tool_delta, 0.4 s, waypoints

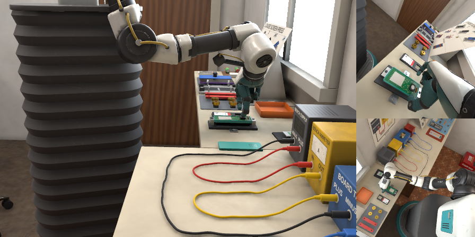R 197 319 1057, -1 100 0, 2 0 100, 39, tips 15 10 115, 15 84 116, 6 44 74, -10 40 66, -21 39 59. Base. Camera 1144, 1 31 95, 100 -2 0

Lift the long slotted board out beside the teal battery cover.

R498495500500500500501t500500500i500501500m500499499r500500500l501500499 B500500500
